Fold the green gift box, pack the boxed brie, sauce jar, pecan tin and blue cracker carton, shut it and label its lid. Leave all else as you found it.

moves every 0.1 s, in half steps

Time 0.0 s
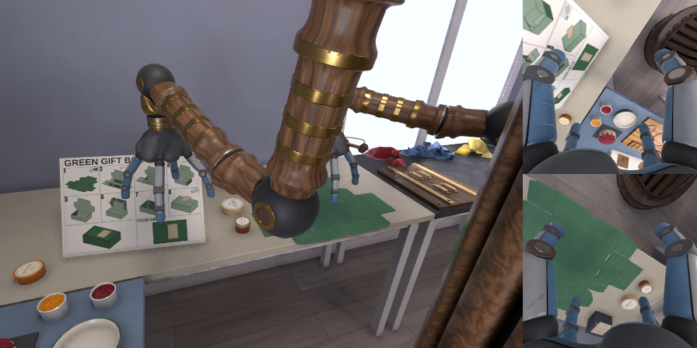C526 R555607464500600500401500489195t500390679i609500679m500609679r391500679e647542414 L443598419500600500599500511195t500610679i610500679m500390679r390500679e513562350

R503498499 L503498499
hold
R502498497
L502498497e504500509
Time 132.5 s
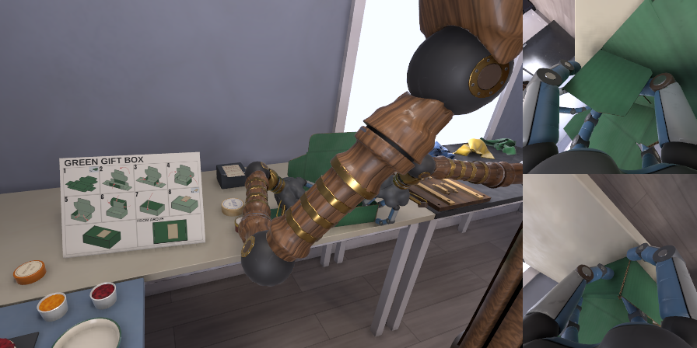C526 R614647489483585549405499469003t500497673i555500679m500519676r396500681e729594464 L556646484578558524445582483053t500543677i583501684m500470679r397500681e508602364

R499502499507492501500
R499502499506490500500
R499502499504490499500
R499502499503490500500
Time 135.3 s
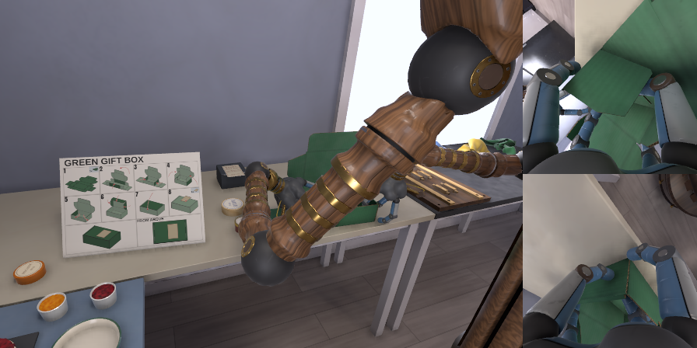C526 R614648490486594530409499459002t500498672i555500679m498520675r384504677e727590470 L556646484578558524445582483053t500543677i583501684m500470679r397500681e508602364

hold
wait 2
R496520499494504497500
R496514499496502499500
R499510499499502499500
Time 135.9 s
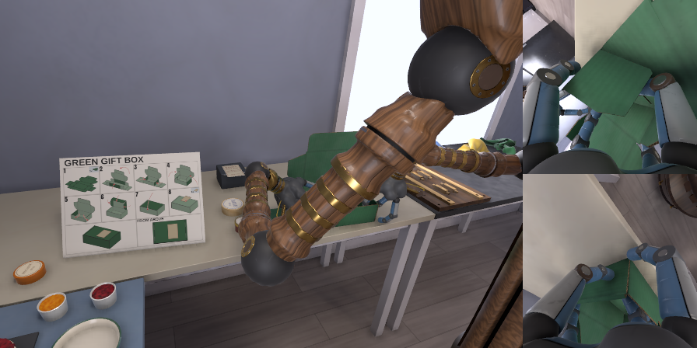C526 R614648490485594530409499458002t500498672i555500679m498520675r385503677e727589471 L556646484578558524445582483053t500543677i583501684m500470679r397500681e508602364

R499504499500502500500
hold
hold
Rt500494503i510500499
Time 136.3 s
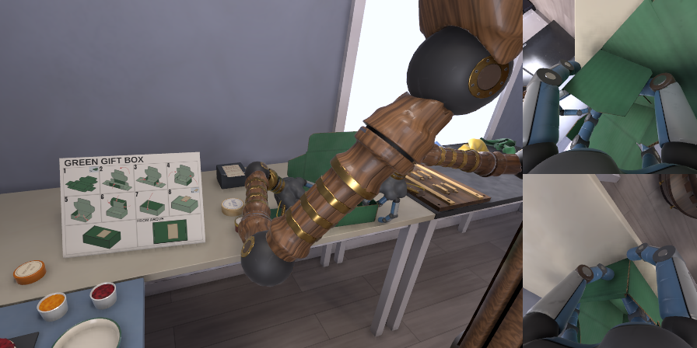C526 R614647490485594530409500458003t500497672i555500679m498520676r386502677e728589471 L556646484578558524445582483053t500543677i583501684m500470679r397500681e508602364

Rt500486504
Rt500486504
Rt500486503r503497501
Rt500489502m503491494r499497500
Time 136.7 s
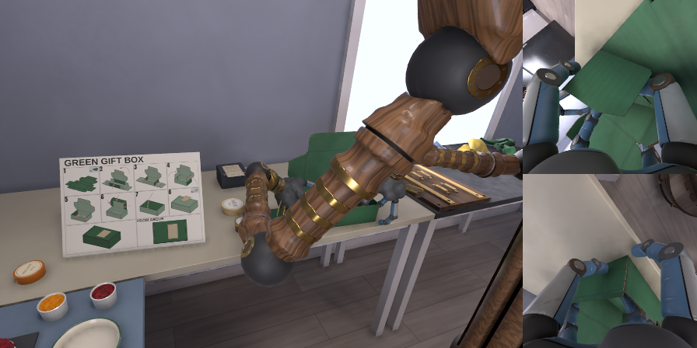C526 R613648490485594530409499458013t500481678i564500678m499513673r389498679e727590471 L557646484578557524445582483053t500543677i583501684m500470679r397500681e508602364

Rt500496501m503491495r499497500
Rt500500501m504492495r499496500
hold
hold
hold
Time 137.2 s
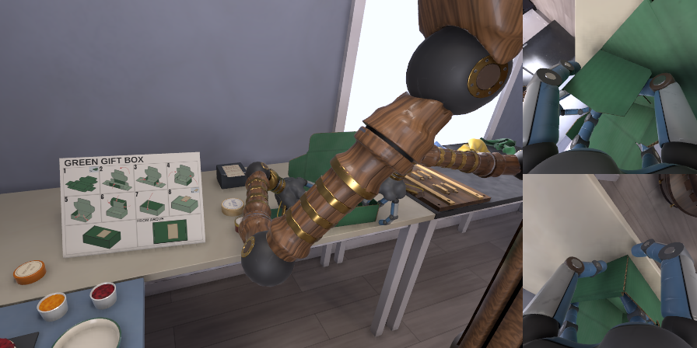C526 R613648490485594530409499458015t500479679i565500678m499513673r389496679e727590471 L557646484579557523445582483053t500543677i583501684m500470679r397500681e508602364

Rt500501501m500508500r500501500
Rr500501500
Rt500501500m500508500r500499500
Rm501509500r500498500
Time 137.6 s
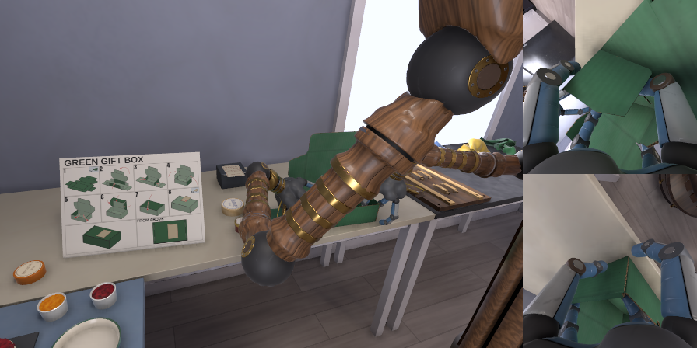C526 R613648490485594530409499458022t500480680i565500678m499521673r388499679e727590470 L557646484578557523445582483053t500543677i583501684m500470679r397500681e508602364

Rm502507501
Rm503503501
hold
hold
hold
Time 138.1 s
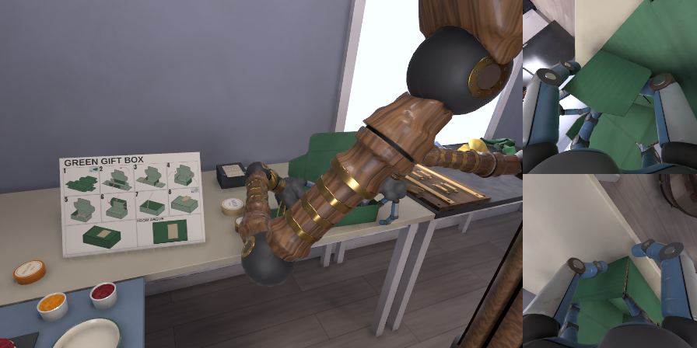C526 R613648490485594530409499458026t500480679i565500678m500526674r388499679e727589471 L557646484579557523445582483053t500543677i583501684m500470679r397500681e508602364

R500496500504504501500
R499492499508506503500
R499486496513510504500
R499482496517514506500
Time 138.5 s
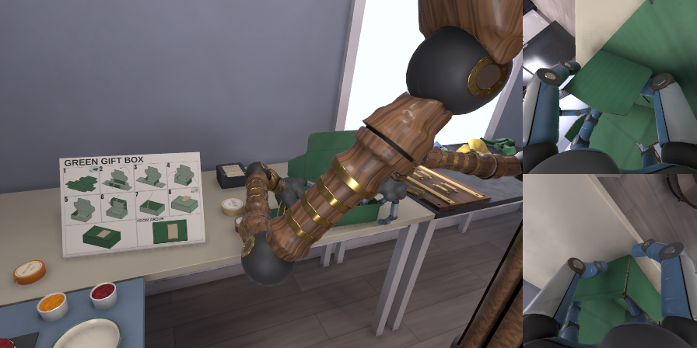C526 R612646490485591537407500462027t500480679i565500678m502526674r392500681e727590470 L557646484579557523445582484053t500542678i583501684m500470679r397499681e508602364

R499486499516518504500
R501490501510520501500
R503492503507520501500
R503494503506518503500m495491499
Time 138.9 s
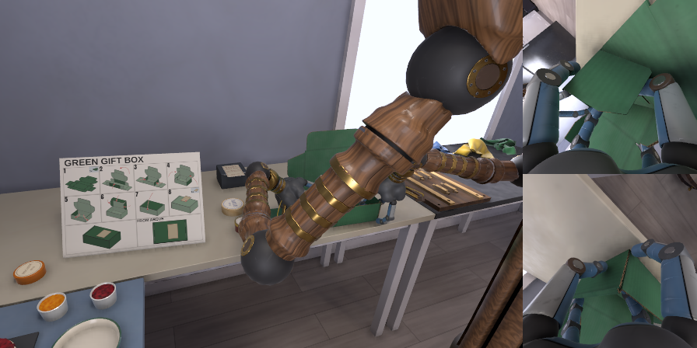C526 R612645490489589543404501473027t500480679i565500678m502526674r396505682e723594467 L557646484579557522445582484052t500542678i583500684m500470679r397498680e508602364

R504496504506512503500m493492500
Rm491492500
Rm493490498
Rm497489496
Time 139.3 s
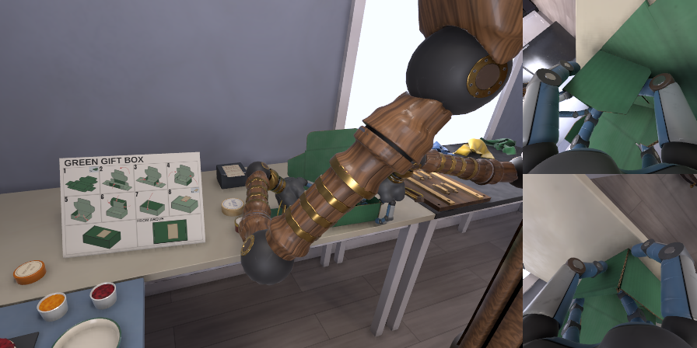C526 R612645490489589544403501475021t500480679i565500678m494520676r396505682e722595467 L557646484579557522445582484052t500542678i583500684m500470679r397498680e508602365

Rm503488493
hold
Rt500517496m505492500r493494496
Rt500521492m505484490r493492496
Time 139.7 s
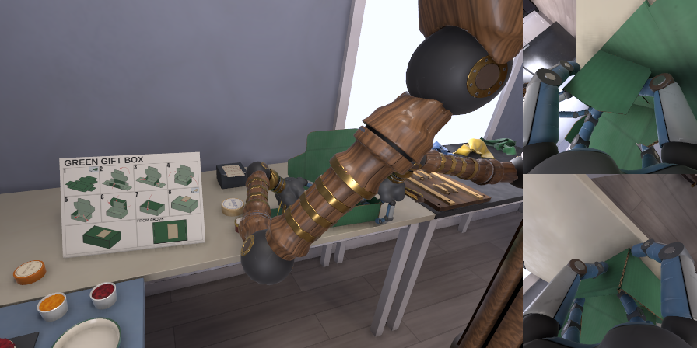C526 R612645490489589545403501475011t500484680i565500678m497515675r398507682e722595467 L557646484579557522445582484052t500542678i583500684m500470679r397498680e508602365

Rt500522490m508484490
Rt500526484m506488491
Rt500528481r492487497
hold
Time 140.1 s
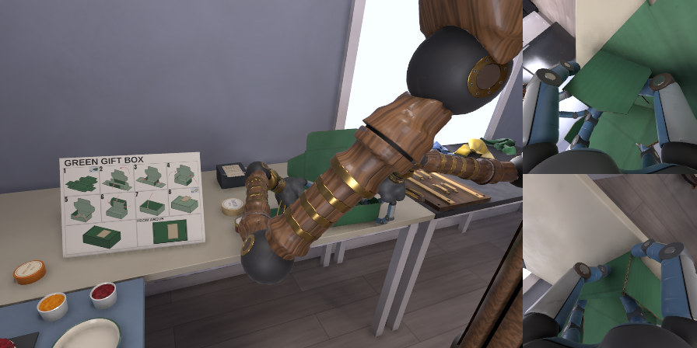C526 R613645490490589545403502474004t500490678i565500678m499514674r398511681e723594467 L557646484579557522445582484052t500542678i583500684m500470679r397498680e508602365

Rt500525482m504487491r492485497
hold
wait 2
Rt500499497i500500501m500506501r499500500
Rt500489499m500509501r500501500
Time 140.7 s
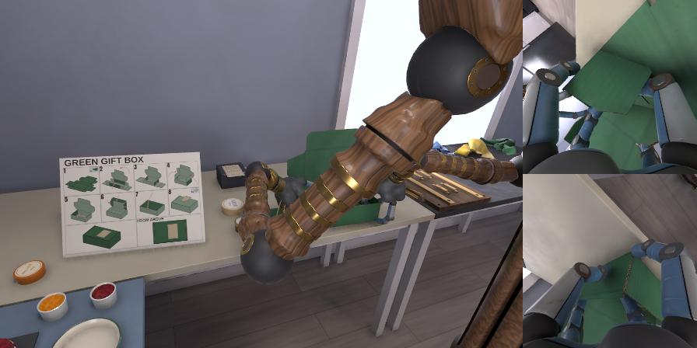C526 R613645490490589545403502474006t500490677i565500678m499515673r398511680e723594467 L557646484579557522445582484052t500542677i583500684m500470679r397498680e508602365

Rm501509501r500499500
Rt500488499i498500500m501508501
Rt500497501m501502501
Rt500502502m501496501
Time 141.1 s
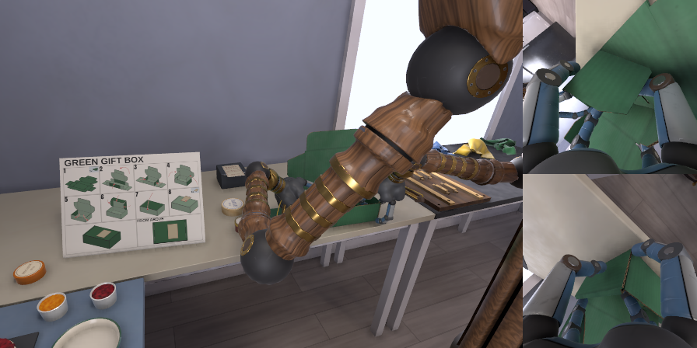C526 R612644490490589545403501477029t500477676i565500679m499526675r401512681e722595467 L557646484579557522445582484052t500542678i583500684m500470679r397498680e508602365

hold
hold
hold
hold
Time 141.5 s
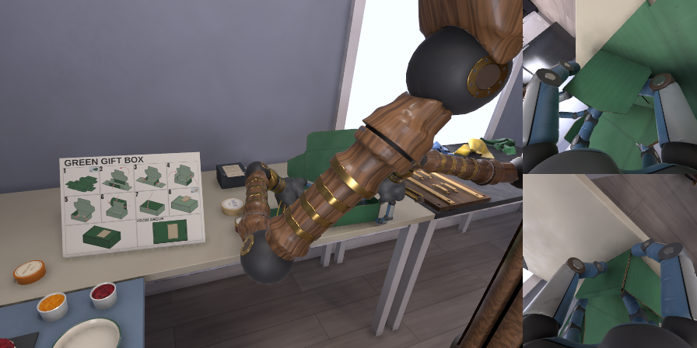C526 R612644490490589545403500477021t500481678i565500679m500522676r401512681e722595466 L557646484579557522445582484052t500542678i583500684m500470679r397498680e508602365

R501498499501496501500
R501498499501492501500e510496501
R503498497500488500500
R503498497500484500500
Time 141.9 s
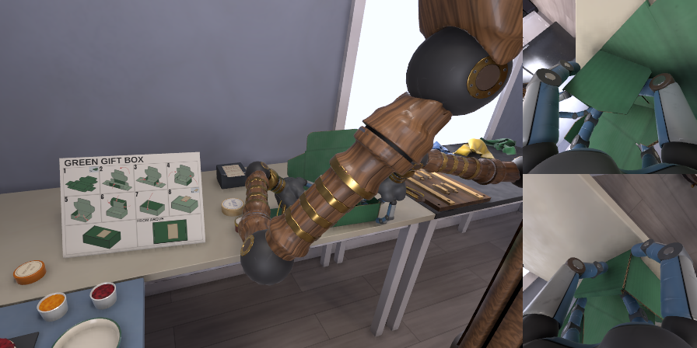C526 R612644490487589544404500471021t500481678i565500679m499522676r401509681e724594467 L557646484579557522445582484052t500542678i583500684m500470679r397498680e508602364

R501496499500484500500t500501500i500500499m500492496
R500494497501486501500m500488493
R500492497504490501500i501500500m500486492
R501490499504494501500m500487491
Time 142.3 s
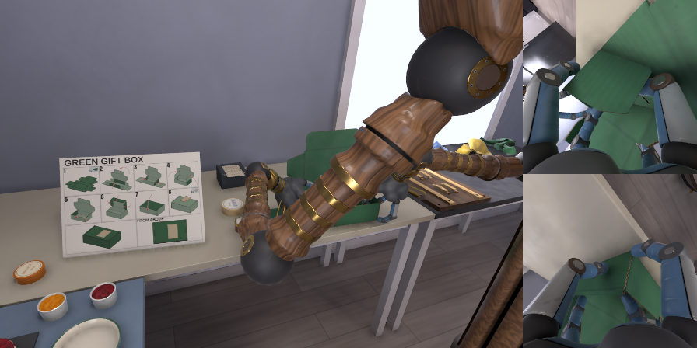C526 R612643490482588544407500462015t500482678i564500678m499516673r401508681e728590469 L557646484579557522445582483052t500542678i583500684m500470679r396499680e508602364

R501492499504498501500m501490494
Rm501495496
hold
hold
Rt500495501m500508500r499500500
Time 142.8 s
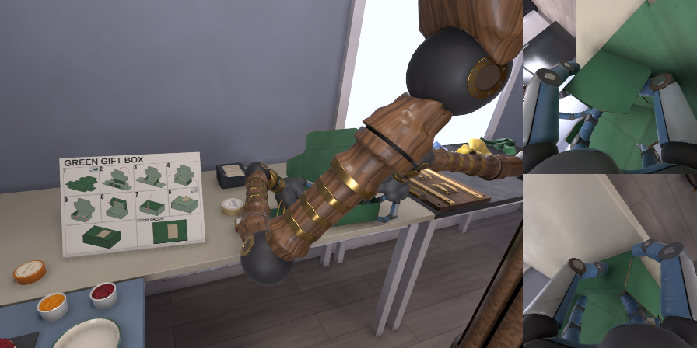C526 R612643490481587545408500462012t500482678i565500679m499514671r402509681e728590470 L557646484579557523445582483052t500542678i583500684m500470679r396499680e508602364

Rr500499500
Rm500508500
Rt500499500m501508499r498501499
R500498500m502508499
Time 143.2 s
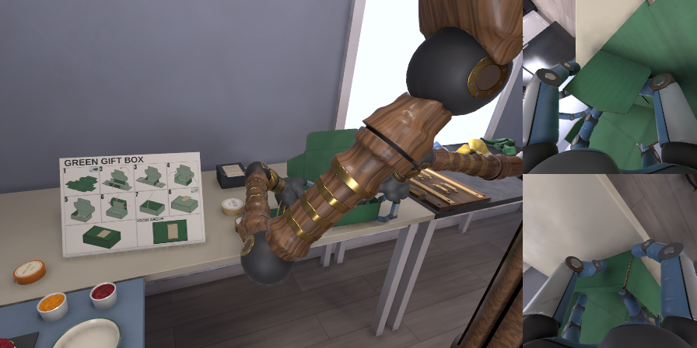C526 R612642490481587545408500462027t500478679i565500679m499524671r405508682e728590470 L557646484579557523445582483052t500542678i583500684m500470679r396499680e508602364

Rm503508499
hold
hold
hold
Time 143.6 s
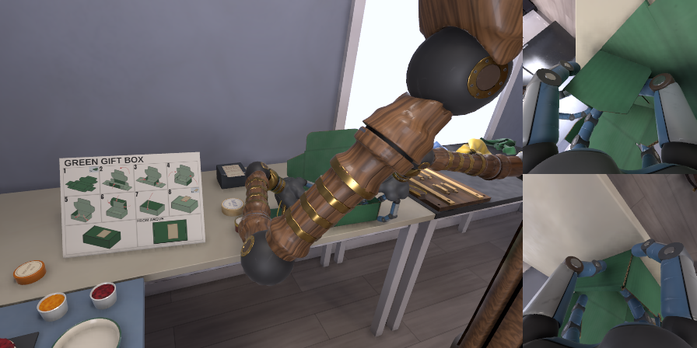C526 R612642490481587545408500462035t500478679i565500679m501532671r405508682e728590470 L557646484579557523445582483052t500542678i583500684m500470679r396499680e508602364

hold
R500498497500502500500
R499498499500508500500
R499498499500512500500
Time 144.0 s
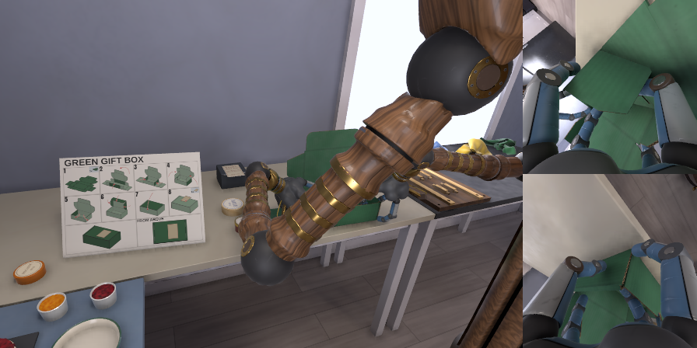C526 R612642490483587545407500464035t500478679i565500679m501533671r405509682e727591469 L557646484579557523445582483053t500542678i583500684m500470679r396499680e508602364

R497498500503512500500
R497498500503514500500
R497500500500514500500
R499502501500510500500m497498503
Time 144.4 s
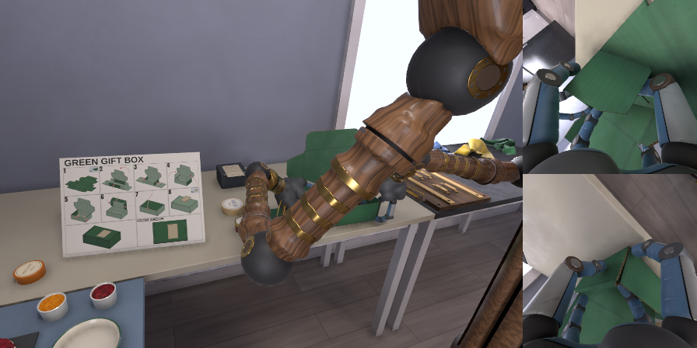C526 R611642490487587547403500474035t500478679i565500679m502533671r405509682e723595467 L557646484579557523445582483053t500542678i582500684m500470679r396499680e508602364

R500506500503506500500m496495502
R500508500m494493501
R500506500500502500500m496494501
R501504499m498496500
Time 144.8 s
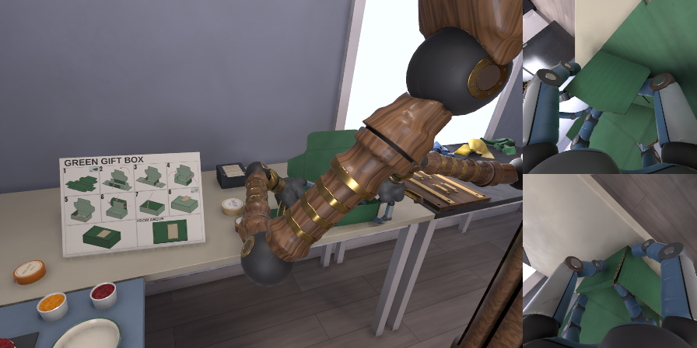C526 R611644490489587548403500477031t500478679i565500679m496528673r405509682e722596466 L557646484578558523445582483053t500542678i582500684m500470679r397499680e508602364

Rm503500499
Rm507505498
Rm510508499
hold
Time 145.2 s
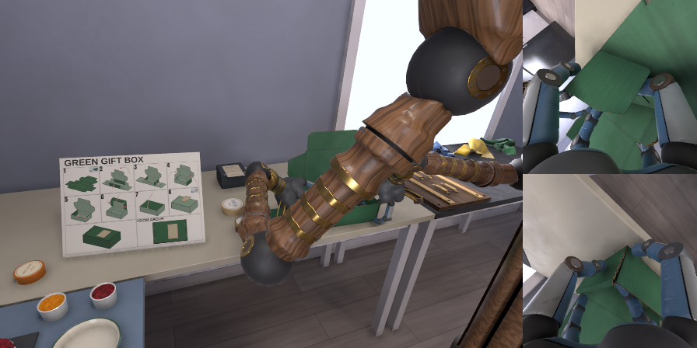C526 R611644490489587548403500477034t500478679i565500679m502532672r405509682e722596466 L557646484578558523445582483053t500542678i582500684m500470679r397499680e508602364

hold
hold
hold
R504498501500502500500
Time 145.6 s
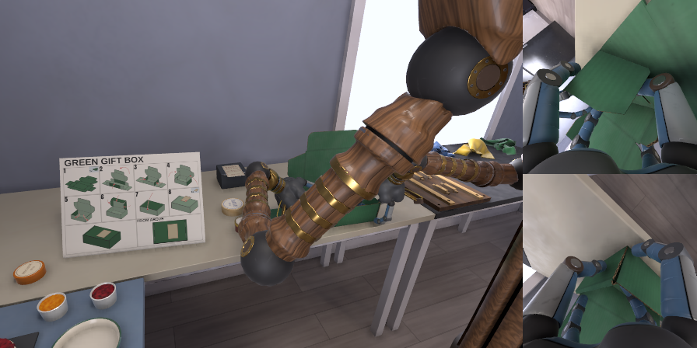C526 R611644490489587548403500477038t500478679i565500679m505536673r405509682e722596466 L557646484578558523445582483053t500542678i582500684m500470679r397499681e508602364

R508498503
R507498501500502500500
hold
hold
